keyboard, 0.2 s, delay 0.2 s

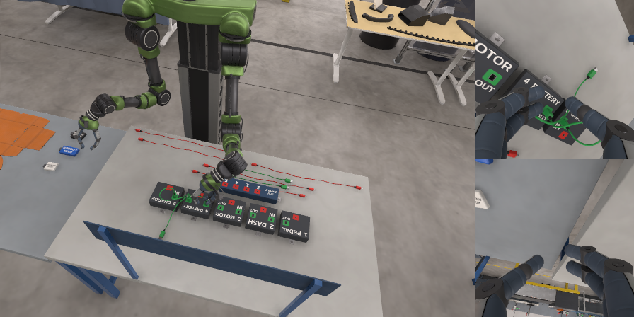R -664 1096 918, -12 81 -57, 98 19 6, 27, tips 0 -23 146, 12 21 147, -12 21 146. L -66 1032 595, -29 94 -17, -85 -34 -41, 26, tips 0 22 145, 12 -21 147, -12 -21 146. Base. Camera 1203, 6 78 63, 100 -8 0

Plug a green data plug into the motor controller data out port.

L> a15 f7 s7 k6 e5 l3
